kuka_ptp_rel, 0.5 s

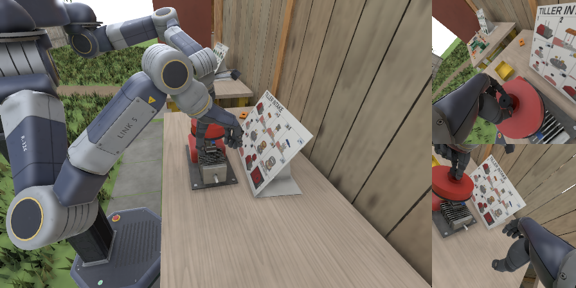R joints 66 55 -52 108 63 -94 -6, 467 -290 324, 0 0 -100, 91 42 0, 68, tips 15 5 124, 21 88 125, 4 88 125, -13 89 121, -28 91 109. L joints -10 100 -112 63 88 -107 146, 506 10 281, 0 0 -100, -21 -98 -1, 18, tips 16 -24 124, 15 -70 125, 7 -45 63, -10 -43 56, -22 -42 51. Torso joints 632. Base. Camera 380 -688 606, 18 81 -56, 98 -21 1

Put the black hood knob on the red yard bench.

R: PTP_REL {A1 -0.19, A2 0.16, A3 0.04, A4 -0.21, A5 0.02, A6 0.02, A7 0.05}
L: PTP_REL {A1 14.77, A2 7.66, A3 -1.22, A4 28.47, A5 -16.85, A6 27.13, A7 -32.38}
L: GRIP(25.4)
L: SET_thumb({thumb_x 0.1, thumb_y 6.9, thumb_z 0.1})
L: SET_index({index_x -0.2, index_y -6.2, index_z 0.3})
L: SET_middle({middle_x 0.0, middle_y 0.8, middle_z 5.3})
L: SET_ring({ring_x 0.9, ring_y 0.6, ring_z 1.8})
